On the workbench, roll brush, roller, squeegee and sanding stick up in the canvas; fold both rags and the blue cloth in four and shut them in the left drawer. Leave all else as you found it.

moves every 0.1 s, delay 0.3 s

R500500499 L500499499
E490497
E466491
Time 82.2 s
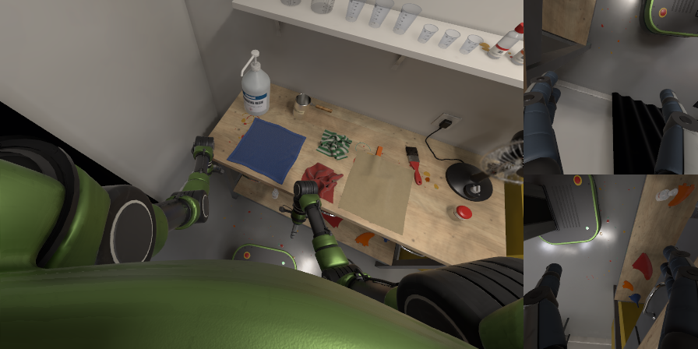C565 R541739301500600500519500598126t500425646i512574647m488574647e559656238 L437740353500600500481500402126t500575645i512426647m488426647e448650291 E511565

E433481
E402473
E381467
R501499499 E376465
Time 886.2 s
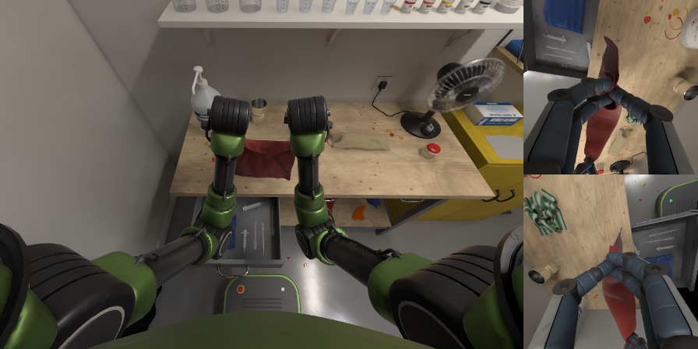C558 R530626359503599517485517403000t500496644i512504645m488504647e542646287 L481626358497598517484483597000t500506643i512493643m488497646e466646287 E500558

hold
hold
hold
hold
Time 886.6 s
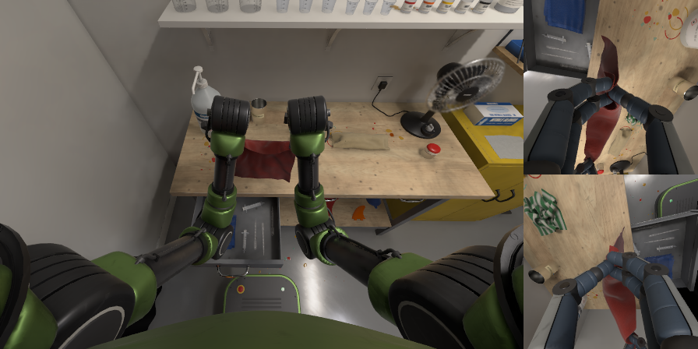C558 R530626359503599517485517403000t500496644i512504645m488504647e542646287 L481626358497598517484483597000t500506643i512493643m488497646e466646287 E500558

hold
hold
hold
R500503494 L498503495
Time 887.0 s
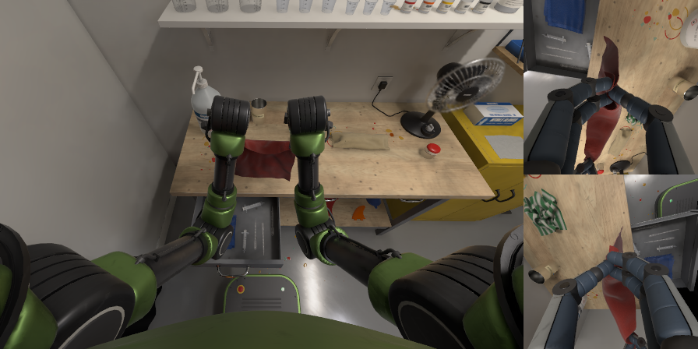C558 R530626359503599517485517403000t500496644i512504645m488504647e542646287 L481626358497598517484483597000t500506643i512493643m488497646e466646287 E500558

R499506489501499500500 L497507490501501500500
R499512482 L494513484
R499515478502498499500 L493517480502502500500
R498519476502498499500 L492520478
R498521478502498499500 L493522479502502500500
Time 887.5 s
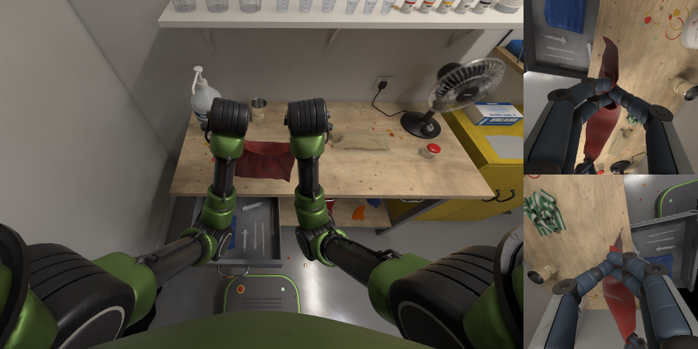C558 R530627357502598517485517403000t500496644i512504645m488504647e542647285 L481627357497598517484482597000t500506643i512493643m488497646e465647285 E500558

R498525482501498500500 L494524482501502500500
R499527486 L495526486501502500500
R499528489500498500500 L495526489500502500500
R499529491499498500500 L496527491
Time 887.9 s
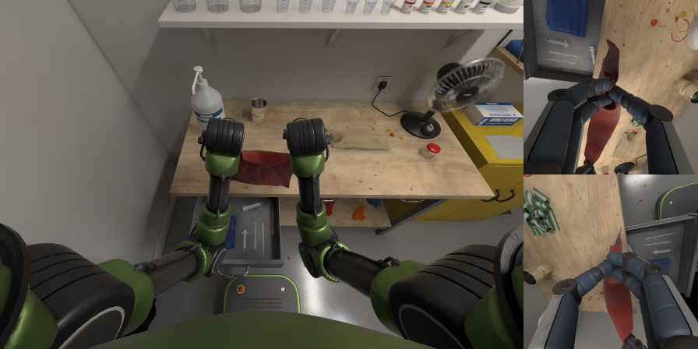C558 R529634350503598520487520403000t500496644i512504645m488504647e545652275 L478634351497598520486480597000t500506643i512493643m488497646e461652276 E500558

R499529492499498500500 L496528492499501500500
R499528493499498500500 L497529492499501500500
R499526494499498501500 L497530493499502500500
R500523497 L497529495499502500500
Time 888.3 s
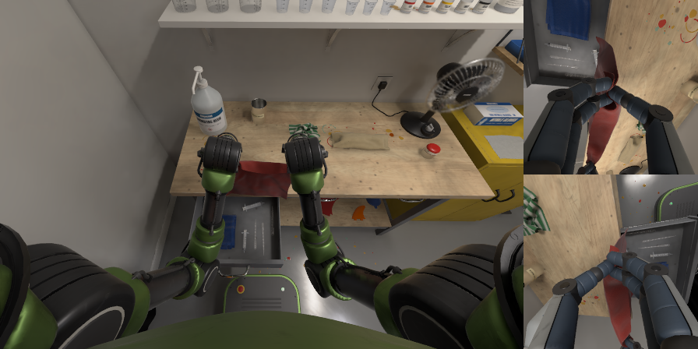C558 R529644346503598520489520403000t500496644i512504645m488504647e549656264 L477643347498598520489480597000t500506643i512493643m488497646e456656265 E500558

R500519506499499500500 L498525499499502500500
R500514516499499500500 L499520505499501500500
R500510524 L500513513
R500507529500499500500 L500509520500501500500
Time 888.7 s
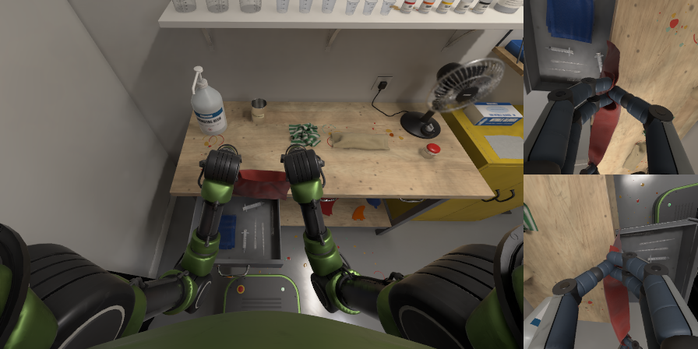C558 R529653345502598518491518402000t500496644i512504645m488504647e552657257 L476654345498598519490481598000t500506643i512493643m488497646e452657256 E500558

R500505530 L500506525
R500504529 L500504528500501500500
R501504527 L500504528
R500505527501499500500 L500504528
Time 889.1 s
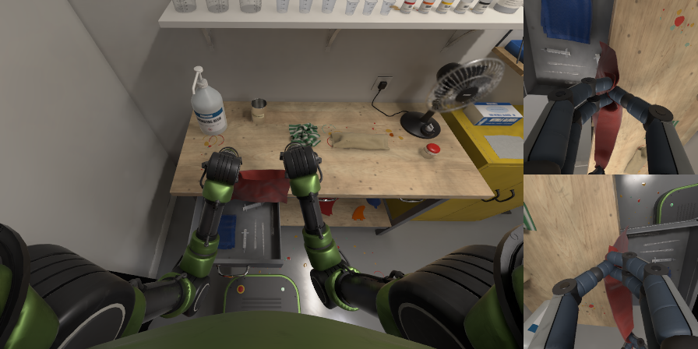C558 R529658352501599517492517402000t500496644i512504645m488504647e552657260 L475660349498598518492482598000t500506643i512493643m488497646e452657256 E500558

R500507526 L499506529
R500508527 L500508528
R500510527 L500509528
R500512527 L500510527
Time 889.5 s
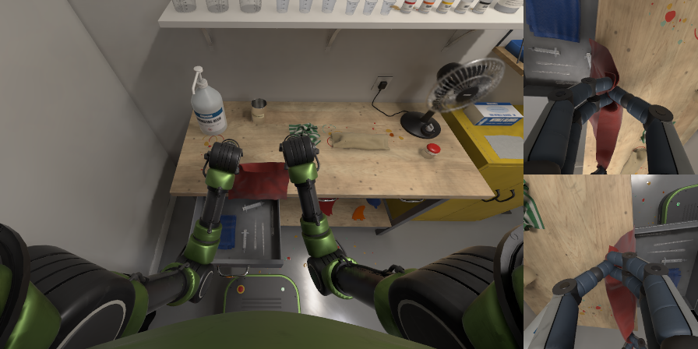C558 R529660362502599517493517402000t500496644i512504645m488504647e550655267 L475662359498599517492483598000t500506643i512493643m488497646e454656263 E500558

R500513526 L500512526
R500514525 L500513526
R500514525 L500514526
R500514526 L500513526
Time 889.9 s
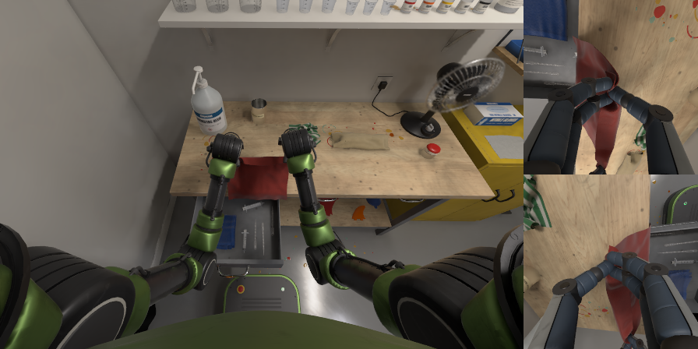C558 R528663372501598517494517402000t500496644i512504645m488504647e549653273 L475665369498599517492483598000t500506643i512493643m488497646e455654270 E500558

R500514526 L500514526
R500513526 L500513526
R500513526 L500513526
R501512527 L500512526
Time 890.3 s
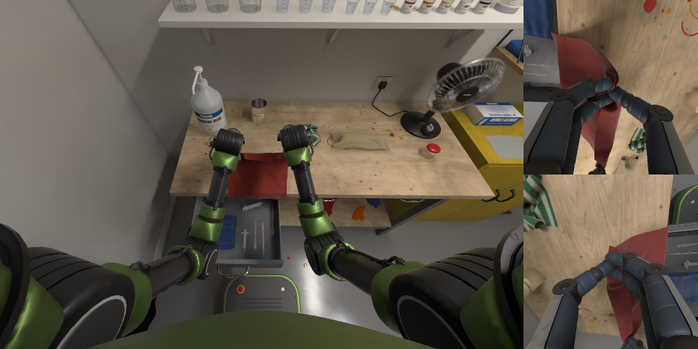C558 R528669382501598517494517402000t500496644i512504645m488504647e548651278 L475670379498599517492483598000t500506643i512493643m488497646e456653275 E500558

R501512527 L500512526
R500512527 L500511527
R500511527 L500510527
R500511527 L500510527
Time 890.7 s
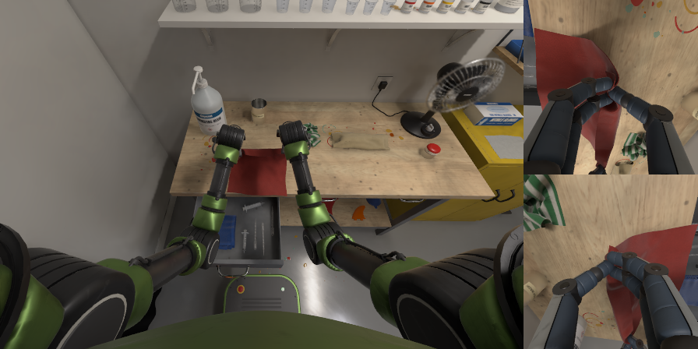C558 R528674391501598517494517402000t500496644i512504645m488504647e547649284 L475675388498599517492483598000t500506643i512493643m488497646e457650281 E500558

R500511527 L500510527
R500510527 L500510528
R500510527 L500510528
R500510527 L499509527
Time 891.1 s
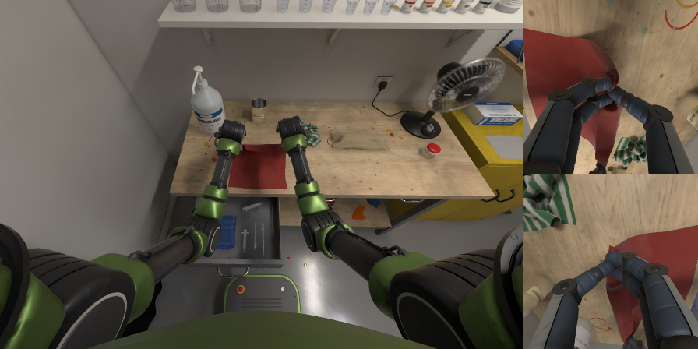C558 R528678401501599517494517402000t500496644i512504645m488504647e546645292 L475680398498599517492483598000t500506643i512493643m488497646e458646289 E500558

R500509524 L500508524
R500507521 L500506521
R500505515 L500505516
R500503511 L500503512
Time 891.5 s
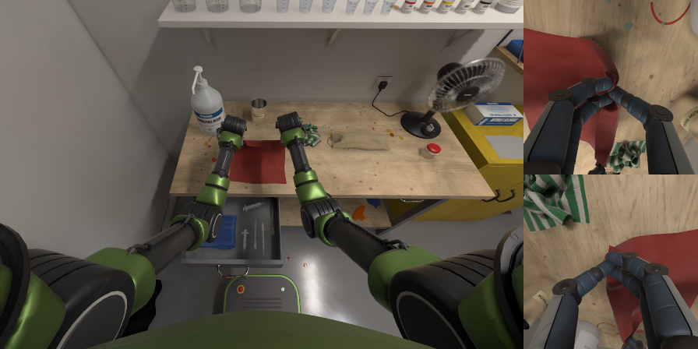C558 R528682411501598517494517402000t500496644i512504645m488504647e545639300 L475683408498599517492483598000t500506643i512493643m488497646e459641297 E500558

R500501506
L500499502
hold
hold
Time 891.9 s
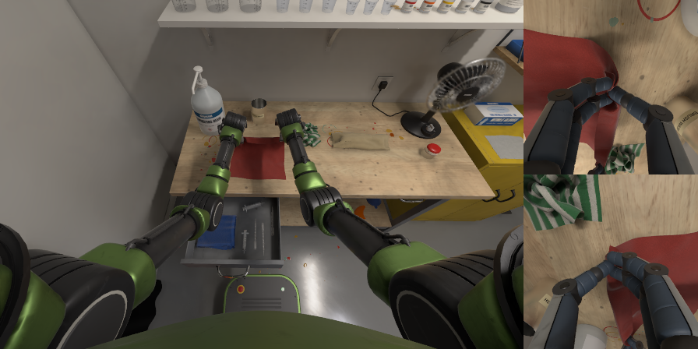C558 R528685418501598517494517402000t500496644i512504645m488504647e544634305 L475686415498599517492483598000t500506643i512493643m488497646e460636303 E500558

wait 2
R499498494499500500500 L499498495500501500500
R498497489 L498498492499501500500
R497495482498499500500 L496497487498501499500
R496495478497499500500 L495497483497501499500
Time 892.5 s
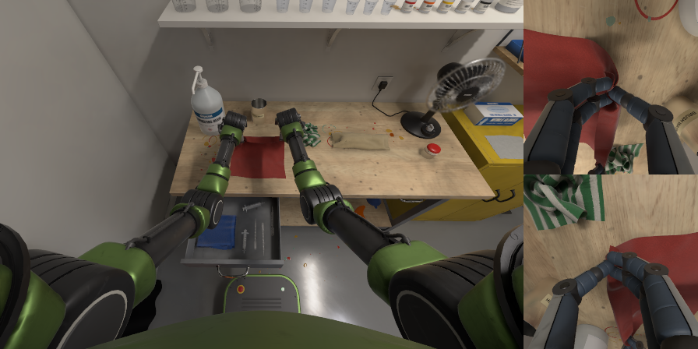C558 R528685419501598518494518402000t500496644i512504645m488504647e544634306 L475686416498598517492482598000t500506643i512493643m488497646e460636304 E500558

R496495475496499500500 L494497481496501500500
R496497474496499500500 L494498480496501500500
R497498474496499500500 L495499481496501500500
R498500474 L495501480496501500500
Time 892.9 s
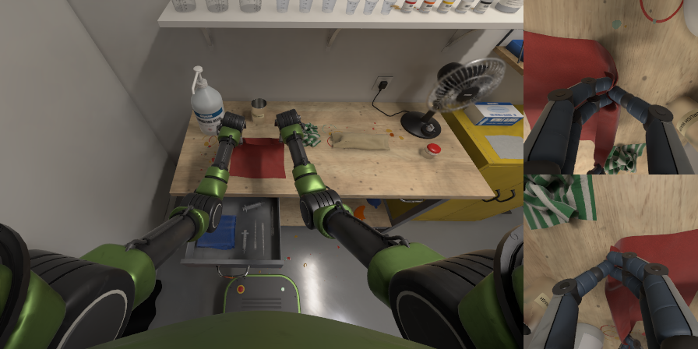C558 R528684414501599515494516401000t500496644i512504645m488504647e544636303 L474685412499599516493484599000t500506643i512493643m488497646e459638301 E500558

R498501475497499500500 L496503481497501500500
R498504475497499500500 L496505481497502500500
R498506475497499500500 L497507482
R498507475 L497508483498502500500
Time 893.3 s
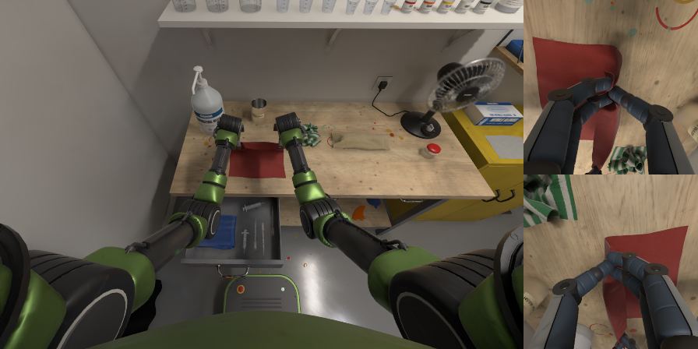C558 R526683405501599511495511401000t500496644i512504645m488504647e545641297 L472685406499599511495489599000t500506643i512493643m488497646e457641297 E500558

R498509476498500500500 L498510483497501500500
R498510477497499500500 L498511483497501500500
R499511477497499500500 L499512482497501500500
R500513477497499501500 L499511483497502500500
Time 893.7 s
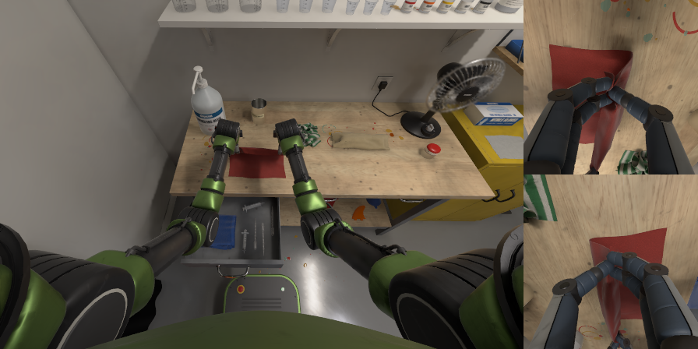C558 R526685397501600508496508400000t500496644i512504645m488504647e546645291 L471688400500600508497492600000t500506643i512493643m488497646e456644293 E500558

R500513478497500501500 L499511483
R500515479496500500500 L499511484497501500500
R500515481496500500500 L500512485497501500500
R500517482497500500500i500479488 L500513486497501500500
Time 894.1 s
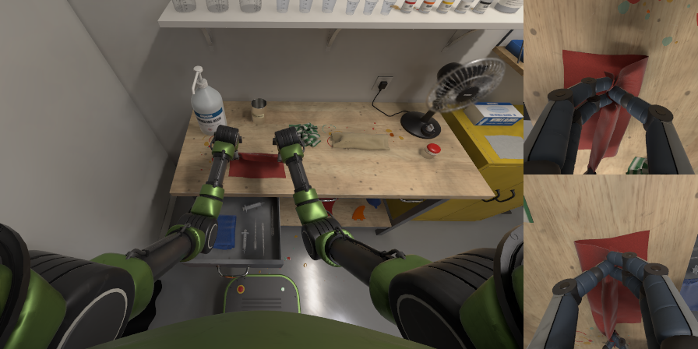C558 R525689389501600505497505400000t500496644i512504645m488504647e546648285 L470692394500600504498496600000t500506643i512493643m488497646e455646289 E500558

R500517486498500500500 L500513489
R500516489 L500512491
R500513492 L500510494
R500510495 L500508495
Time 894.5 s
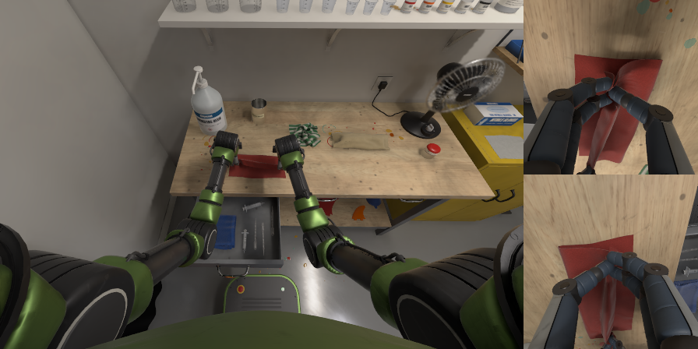C558 R525695382500600501497501400000t500496644i512504645m488504647e547650281 L470696389500600501499499600000t500506643i512493643m488497646e455648286 E500558

R500506497
hold
hold
hold
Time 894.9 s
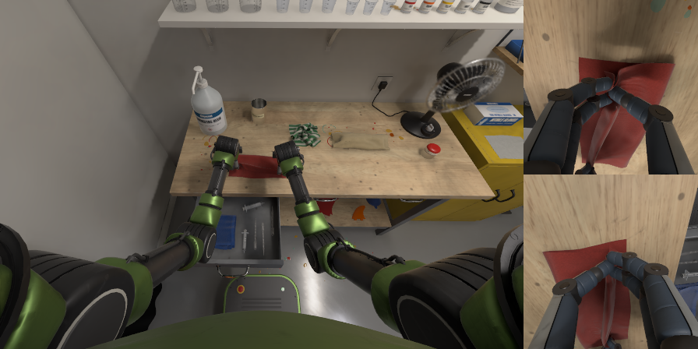C558 R525700379500600500497500400000t500496644i512504645m488504647e548651278 L470700387500600500500500600000t500506643i512493643m488497646e455649284 E500558

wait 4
R501500498
hold
hold
R500499499
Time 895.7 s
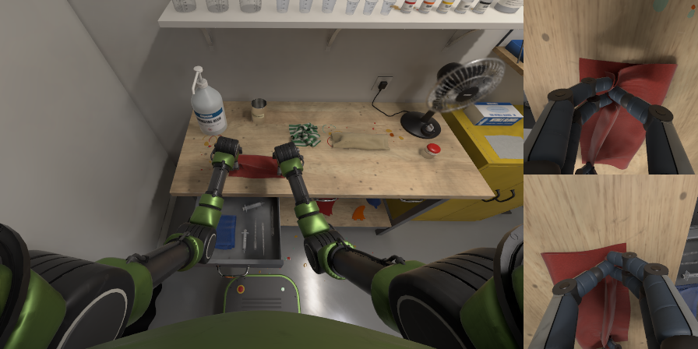C558 R525701379500600500497500400000t500496644i512504645m488504647e548651278 L470701386500600500500500600000t500506643i512493643m488497646e454649283 E500558

hold
L500500499
R500501499 L500502499
R500504499 L500505499
R500505499 L500506499
R500505499 L500506499
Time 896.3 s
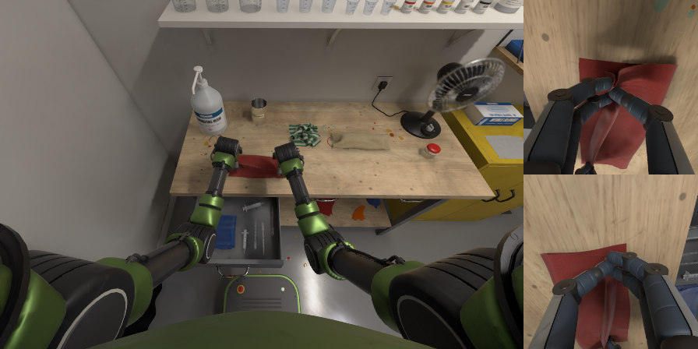C558 R525701379500600500497500400000t500496644i512504645m488504647e548651278 L470701386500600500500500600000t500506643i512493643m488497646e454649283 E500558

hold
hold
hold
R500501498t500525483i500483490m500477486 L499501498t500479487i500513493m500519489
